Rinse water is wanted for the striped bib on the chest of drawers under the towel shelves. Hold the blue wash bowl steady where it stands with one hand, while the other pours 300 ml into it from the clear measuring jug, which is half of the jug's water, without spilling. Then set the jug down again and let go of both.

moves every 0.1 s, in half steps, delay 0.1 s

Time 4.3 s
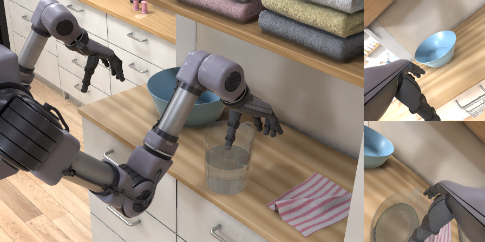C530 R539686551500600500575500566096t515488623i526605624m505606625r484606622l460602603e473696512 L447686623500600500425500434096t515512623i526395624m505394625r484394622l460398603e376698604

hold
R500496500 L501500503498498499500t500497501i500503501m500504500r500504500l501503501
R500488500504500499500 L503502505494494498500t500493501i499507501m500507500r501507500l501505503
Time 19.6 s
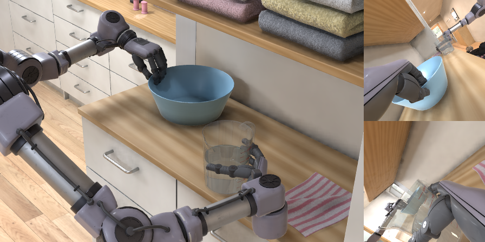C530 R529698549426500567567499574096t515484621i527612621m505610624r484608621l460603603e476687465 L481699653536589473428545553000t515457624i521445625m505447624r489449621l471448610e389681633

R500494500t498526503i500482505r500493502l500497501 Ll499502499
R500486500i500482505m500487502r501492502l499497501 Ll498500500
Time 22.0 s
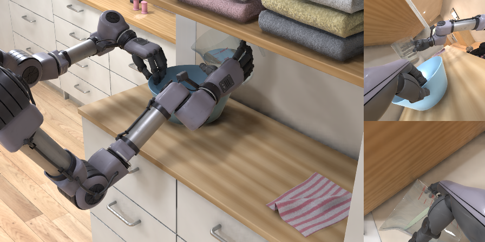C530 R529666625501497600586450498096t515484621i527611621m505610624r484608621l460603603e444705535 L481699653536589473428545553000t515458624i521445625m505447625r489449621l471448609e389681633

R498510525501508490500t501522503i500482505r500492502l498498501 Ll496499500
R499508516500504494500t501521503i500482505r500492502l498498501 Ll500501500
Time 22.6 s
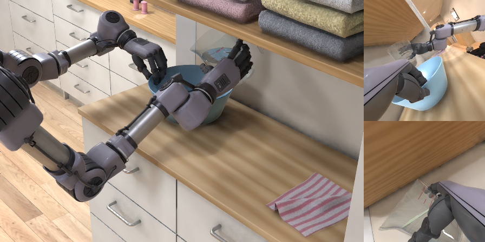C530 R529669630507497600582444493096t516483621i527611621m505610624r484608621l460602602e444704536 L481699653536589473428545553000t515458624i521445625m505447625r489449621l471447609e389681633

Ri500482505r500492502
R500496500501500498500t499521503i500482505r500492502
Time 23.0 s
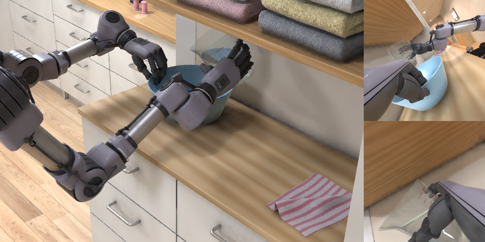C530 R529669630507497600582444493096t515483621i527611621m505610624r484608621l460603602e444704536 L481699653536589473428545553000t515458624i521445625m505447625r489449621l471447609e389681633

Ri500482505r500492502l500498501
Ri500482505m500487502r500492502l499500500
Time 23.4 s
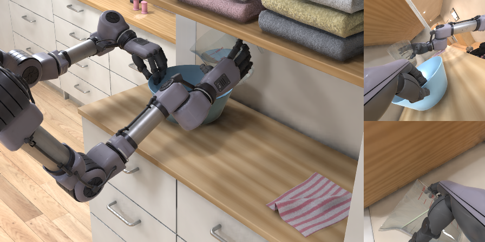C530 R529669630507497600582444493096t515483621i527611621m505609624r484607621l460603603e444704536 L481699653536589473428545553000t515458624i521445625m505447625r489449621l471447609e389681633

Ri500483505r500492502
Ri500483505r500492502
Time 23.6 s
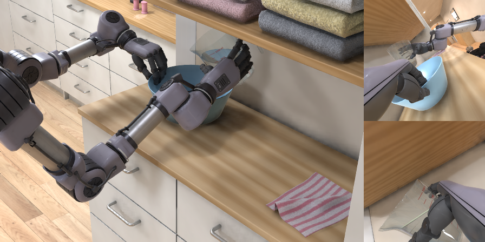C530 R529669630507497600582444493096t515483621i527611621m505609624r484607621l460603602e444704536 L481699653536589473428545553000t515458624i521445625m505447625r489449621l471447609e389681633

Ri500483505r500492502
Ri500482505r500492502l500499501
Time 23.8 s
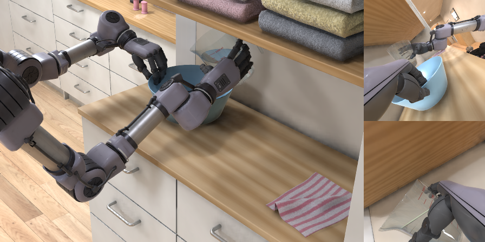C530 R529669630507497600582444493096t515483621i527611621m505609624r484607621l460603603e444704536 L481699653536589473428545553000t515458624i521445625m505447625r489449621l471447609e389681633

Ri500482505r500491502
Ri500482505r500491502
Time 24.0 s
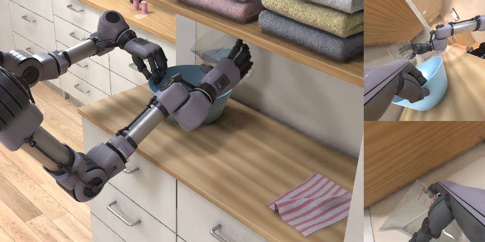C530 R529669630507497600582444493096t515483621i527611621m505609624r484607621l460603603e444704536 L481699653536589473428545553000t515458624i521445625m505447625r489449621l471447609e389681633

Ri500482505r500491502l500498501
Ri500482505r500492502
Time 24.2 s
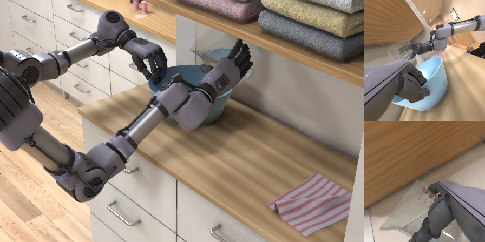C530 R529669630507497600582444493096t515483621i527611621m505609624r484607621l460602603e444704536 L481699653536589473428545553000t515458624i521445625m505447625r489449621l471447609e389681633

Ri500483505r500492502l500498501 Li498519491r500503499
Rt500522503i500483504r500492502l500499500
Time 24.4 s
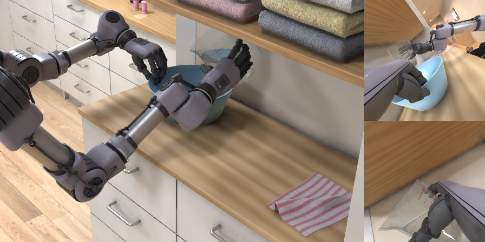C530 R529669630507497600582444493096t516483621i526611621m505609624r484607621l460601603e444704536 L481699653536589473428545553000t515458624i521445625m505447625r489449621l471447609e389681633

Ri500483504r500492502
Rt499522503i500483504r500490503l500501500
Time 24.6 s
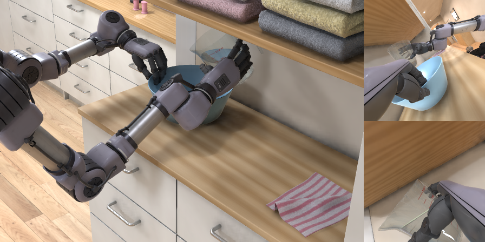C530 R529669630507497600582444493096t516483621i526610621m505609624r484606621l460601604e444704536 L481699653536589473428545553000t515458624i521445625m505447625r489449622l471447609e389681633

Ri500483504r500490503
Rt498522503i501483505r500490503
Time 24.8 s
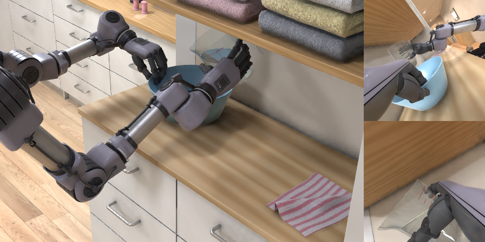C530 R529669630507497600582444493096t516483621i526610621m505609624r484607622l460601604e444704536 L481699653536589473428545553000t515458624i521445625m505447625r489449622l471447609e389681633

Ri501483505r500490502l500499500
Ri501483505r500490502l499500500
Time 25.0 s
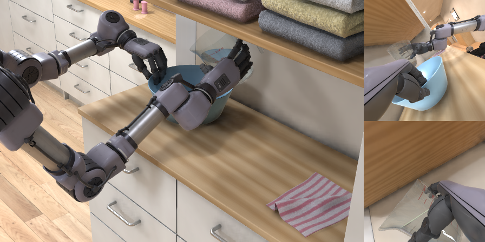C530 R529669630507497600582444493096t516483621i527611621m505609624r484607622l460602603e444704536 L481699653536589473428545553000t515458624i521445625m505447625r489449622l471447609e389681633

R502496501501498496500i501482505r500490502
R502494501502498492500t498522503i501482505r500490502
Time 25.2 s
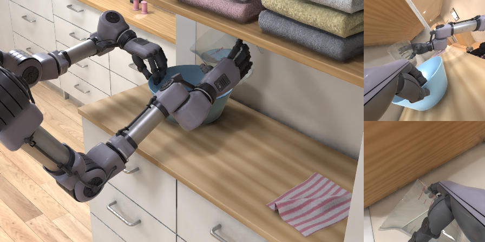C530 R529669630507497600582443493096t516483621i527611621m505609624r484607622l460602603e445704536 L481699653536589473428545553000t515458624i521445625m505447625r489449622l471447609e389681633

R502494501502500488500i501482505r500490503l500499501 Lt504472486r500504498
R502496501501500485500i501483505m500487502r500490503
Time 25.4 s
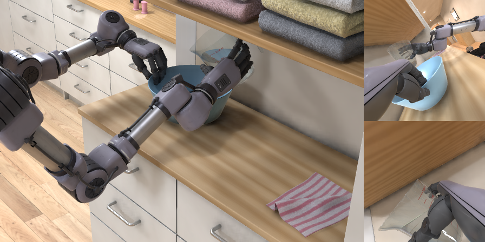C530 R529668630506496600580441493096t515483621i526611621m505609624r484607622l460602603e446704534 L481699653536589473428545553000t515458624i521445625m505447625r489449622l471447609e389681633

R502498501501498484500i501483505r500490503
R501496498502496482500i501482505r500489502
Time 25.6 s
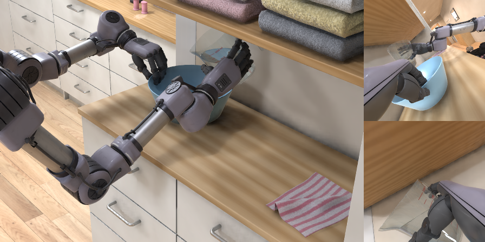C530 R529668631506496600577437493096t515483621i527611621m505609624r484607622l460602603e449704532 L481699653536589473428545553000t515458624i521445625m505447625r489449621l471447609e389681633

R500496500502496482500i501482505r500489502
R500496500502498482500t500522503i501482505r500489502
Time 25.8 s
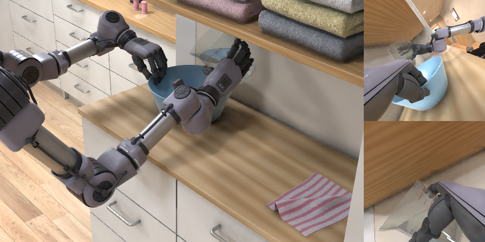C530 R529668630505495600573432493096t515483621i526611621m505609624r484607622l460602603e453704529 L481699653536589473428545553000t515458624i521445625m505447625r489449621l471447609e389681633

R501496498501498484500i501482504r500490502
R501498498502498486500i501482504r500490502
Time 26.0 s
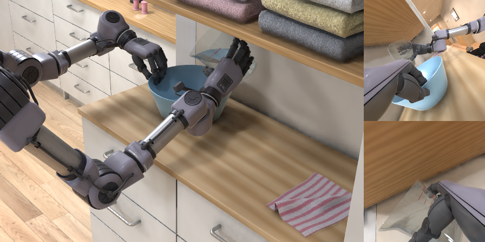C530 R529669630504494600569428493096t515483621i526611621m505609624r484607622l460602603e456703527 L481699653536589473428545553000t515458624i521445625m505447625r489449621l471447609e389681633

R500498500502498488500i501483504r500490502
R500498500502500488500t499522503i501483505r500490502
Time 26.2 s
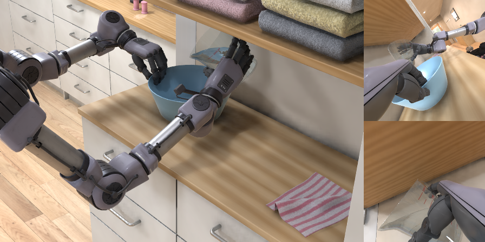C530 R529669630504494600566425493096t516483621i526610621m505609624r484607622l460602603e458702526 L481699653536589473428545553000t515458624i521445625m505447625r489449621l471447609e389681633

R500498500501500490500i501483505r500490502
R500500500501500492500i501483505r500490503
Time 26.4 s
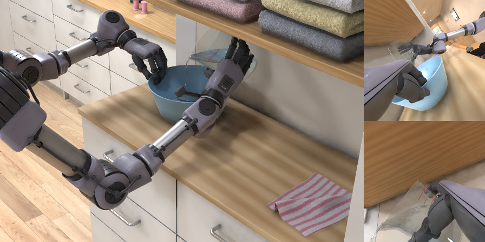C530 R529669630504493600563422492096t516483621i526610621m505609624r484607622l460602603e459702526 L481699653536589473428545553000t515458624i521445625m505447625r489449621l471447609e389681633

R498498499501498490500i501482505r500490503
R500500500501498490500t498522503i501482505r500490503
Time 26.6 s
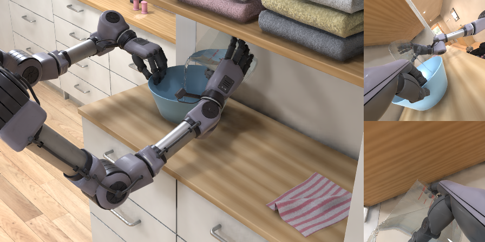C530 R529669630503493600560421492096t516483621i526611621m505609624r484607622l460602603e460701525 L481699653536589473428545553000t515458624i521445625m505447625r489449621l471447609e389681633

R500500500501500492500i501482505r500490502
R499500502500500494500i501482505r500490502
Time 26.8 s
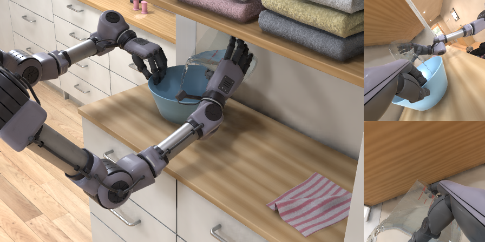C530 R529669630503493600558419492096t516483621i526610621m505609624r484607622l460602603e461701525 L481699653536589473428545553000t515458624i521445625m505447625r489449621l471447609e389681633

R499500502501500492500i501482505r500490502
R499500502501500492500i501482505r500490502
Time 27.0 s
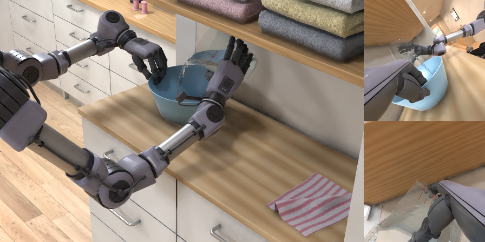C530 R529670630503493600556417493096t516483621i526610621m505609624r484607622l460602603e462700525 L481699653536589473428545553000t515458624i521445625m505447625r489449621l471447609e389681633

R500500500500500494500i501482505r500490502
R498498499500500494500i501482505r500490502
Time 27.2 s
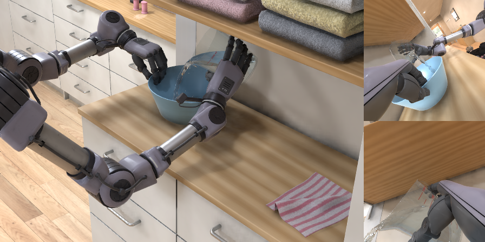C530 R529670630503493600554416492096t516483621i526610621m505609624r484607622l460602603e462700525 L481699653536589473428545553000t515458624i521445625m505447625r489449621l471447609e389681633

R500498500500500494500i501482505r500490502
R499500502500500494500i501482505m500486502r500490502
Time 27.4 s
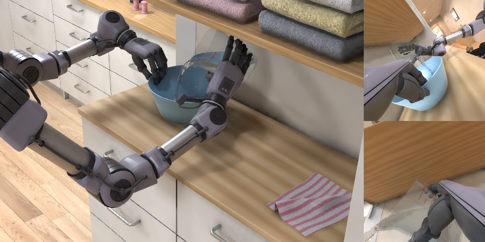C530 R528670630503493600552415492096t516483621i526610621m505609624r484607622l460602603e462700525 L481699653536589473428545553000t515458624i521445625m505447625r489449621l471447609e389681633

R499500502500500494500i501482505r500490502
R500500500500500494500i501482505r500490502
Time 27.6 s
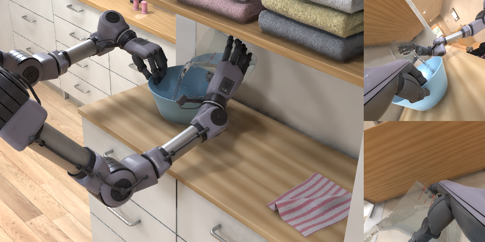C530 R528671630502493600550414493096t516483621i526610621m505609624r484607622l460602603e463700525 L481699653536589473428545553000t515458624i521445625m505447625r489449621l471447609e389681633

R500500500i501482505r500490502
R500500500499500496500i501482505r500490502
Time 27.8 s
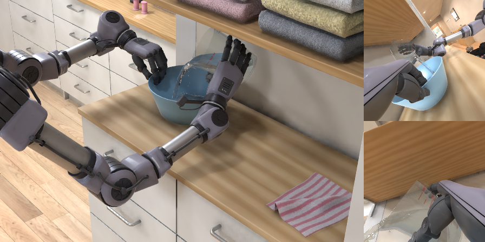C530 R528671630502493600549413493096t516483621i526610621m505609624r484607622l460602603e463699525 L481699653536589473428545553000t515458624i521445625m505447625r489449621l471447609e389681633

R497500501499498496500i501482505r500490502
R500498500502498494500i501482505r500490502
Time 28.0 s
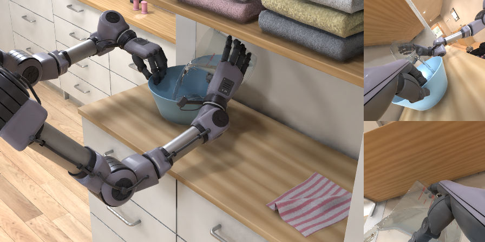C530 R528671630502493600548412493096t516483621i526610621m505609624r484607622l460602603e463699525 L481699653536589473428545553000t515458624i521445625m505447625r489449621l471447609e389681633

R500500500501500496500i501482505r500490503
Ri502482505r499490503
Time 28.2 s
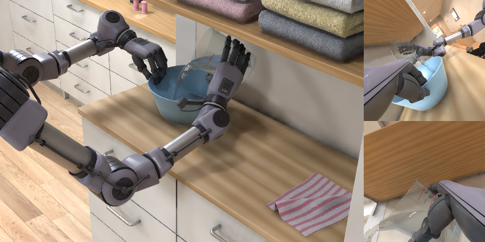C530 R528671630501492600546412493096t516483621i526610621m505609624r484607622l460602603e463699525 L481699653536589473428545553000t515458624i521445625m505447625r489449621l471447609e389681633

R499498502499500496500t497522503i502482505r499490503
R499498502i502482505r499490502
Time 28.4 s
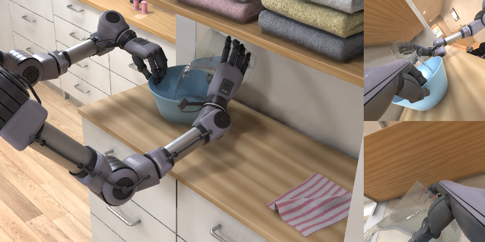C530 R528671630502493600546412493096t516483621i526610621m505609624r484607622l460602603e464699525 L481699653536589473428545553000t515458624i521445625m505447625r489449621l471447609e389681633

Ri502482505r499490502
R500500500501500498500i502482505r499490502
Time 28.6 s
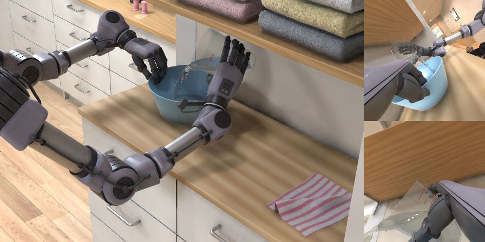C530 R528671630501493600545411493096t515483621i526610621m505609624r484607622l460602603e464699526 L481699653536589473428545553000t515458624i521445625m505447625r489449621l471447609e389681633

Ri502482505r499490502
R502498501501500498500i502482505r499490502
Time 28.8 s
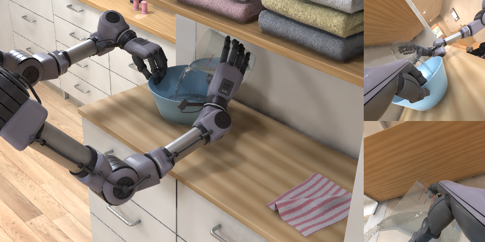C530 R528672630502493600544411493096t515483621i526610621m505609624r484607622l460602603e464699526 L481699653536589473428545553000t515458624i521445625m505447625r489449621l471447609e389681633

Ri502482505r499490502
R500496500501500498500i502482505r499490502
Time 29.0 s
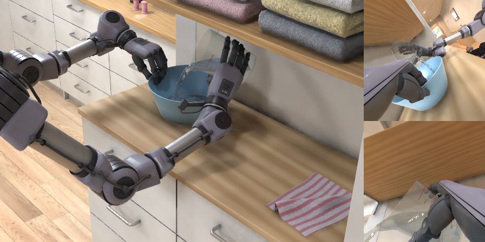C530 R528672630502493600544411493096t515483621i526610621m505609624r484607622l460602603e464698526 L481699653536589473428545553000t515458624i521445625m505447625r489449621l471447609e389681633

Ri502482505r499490502
Ri502482505r499490502
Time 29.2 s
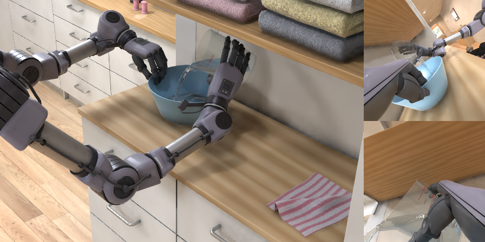C530 R528672630501493600544410493096t515483621i526610621m505609624r484607622l460602603e464698526 L481699653536589473428545553000t515458624i521445625m505447625r489449621l471447609e389681633

Ri502482505r499490502
Ri502482505r499490502
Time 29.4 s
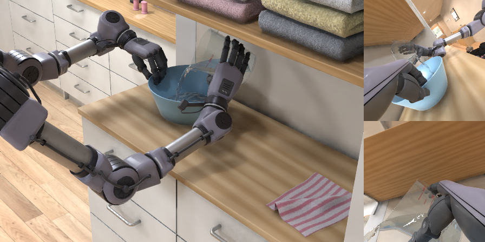C530 R528672630501493600544410493096t515483621i526610621m505609624r484607622l460602603e464698526 L481699653536589473428545553000t515458624i521445625m505447625r489449621l471447609e389681633

Ri502482505r499490502
R502498501500500500500i502482505r499490502
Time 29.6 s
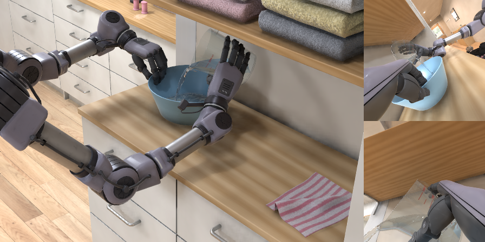C530 R528672630501493600544410493096t515483621i526610621m505609624r484607622l460602603e464698526 L481699653536589473428545553000t515458624i521445625m505447625r489449621l471447609e389681633

R502496501501500504500i502482505r499490502
R502494501500500506500i502482505r499490503l500499501
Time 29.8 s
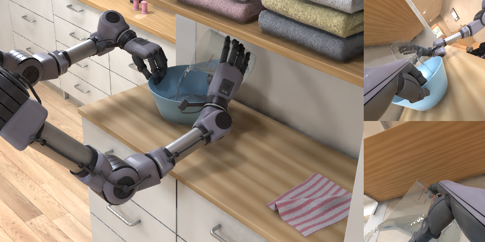C530 R528672630502493600544411493096t515483621i526610621m505609624r484607622l460602603e464699526 L481699653536589473428545553000t515458624i521445625m505447625r489449621l471447609e389681633

R502490501501500511500i502482505r499490503
R504488499501500517500i502482505r499490503l500498501
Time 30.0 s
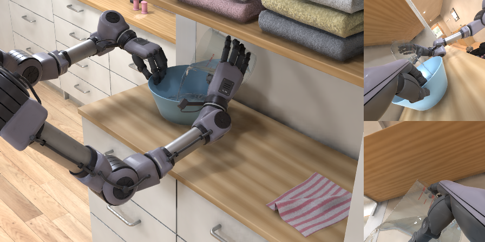C530 R528671630502493600547412493096t515483621i526611621m505609624r484607622l460602603e463699525 L481699653536589473428545553000t515458624i521445625m505447625r489449621l471447609e389681633

R506488502500500521500i502482505r499490502 Li498520490r500503499
R504488501499500523500i502482505r499490502
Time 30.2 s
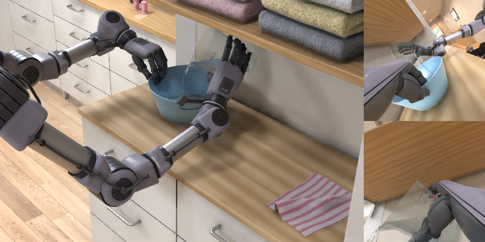C530 R528670630502493600554416493096t515483621i526610621m505609625r484607622l461601604e462700525 L481699653536589473428545553000t515458624i521445625m505447625r489449621l471447609e389681633

R504488501499500523500i502482505r499490502
R502490501500500519500i502482505r499490502
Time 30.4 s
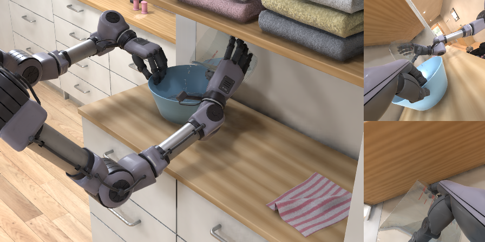C530 R529669630502493600561421493096t515483621i526610621m505609625r484607622l461601604e459701526 L481699653536589473428545553000t515458624i521445625m505447625r489449621l471447609e389681633

R502494501499500515500i502482505r499490502
R500494500501502511500i502482504r499491502
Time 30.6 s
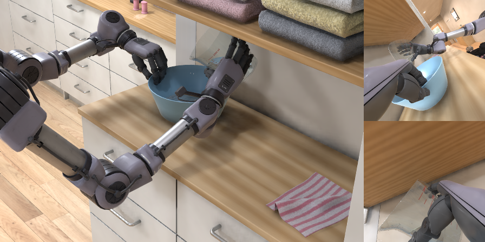C530 R529668630503494600566425493096t515483621i526610621m505609625r484606622l461601604e458702526 L481699653536589473428545553000t515458624i521445625m505447625r489449622l471447609e389681633

Ri502483504r499491502
Ri502483504r499491502
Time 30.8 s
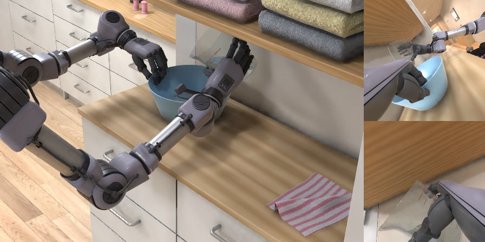C530 R529668630504493600569428493096t515483621i526610621m505609625r484606622l461601604e456703527 L481699653536589473428545553000t515458624i521445625m505447625r489449622l471447609e389681633

Ri502483505r499491502
R502498501i502483505r499491502
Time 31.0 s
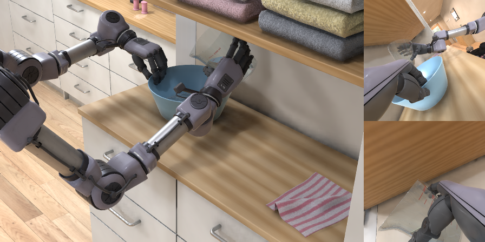C530 R529668630504493600569428493096t515483621i526610621m505609625r484607622l461601604e456703527 L481699653536589473428545553000t515458624i521445625m505447625r489449622l471447609e389681633

Ri502483505r499491502
Ri502483504r499491502
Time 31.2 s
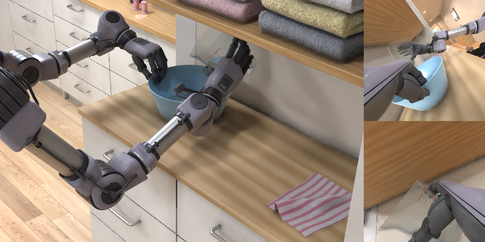C530 R529668630504493600569428492096t515483621i526610621m505609625r484607622l461601604e456703527 L481699653536589473428545553000t515458624i521445625m505447625r489449622l471447609e389681633

Ri502483504r499491502
Ri502483504r499491502
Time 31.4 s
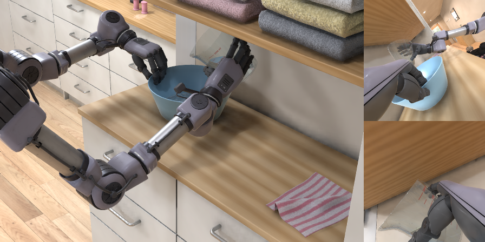C530 R529668630504493600569428493096t515483621i526610621m505609625r484607622l461601604e456703527 L481699653536589473428545553000t515458624i521445625m505447625r489449622l471447609e389681633

R501496498499498502500i502483505r499491502
R499494496499498504500i503483505r499491502
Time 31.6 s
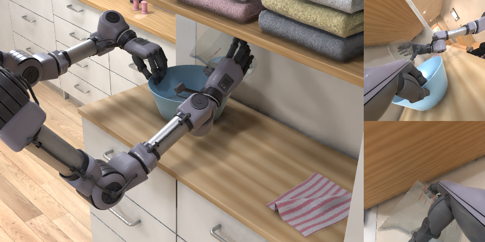C530 R529668630504493600569428493096t515483621i526610621m505609625r484607622l461601604e456703527 L481699653536589473428545553000t515458624i521445625m505447625r489449622l471447609e389681633

R499490491498498506500i503483505r499491502l499499500
R501486485499498508500i503483504r499491502
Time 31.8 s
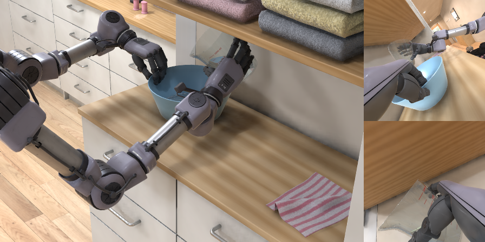C530 R529668630503494600570429494096t515483621i526610621m505609625r484607622l461601604e455704527 L481699653536589473428545553000t515458624i521445625m505447625r489449622l471447609e389681633

R502484480500496513500i503483504r499491502l499499501
R503486472499494516500i503483504r499491502l499499501
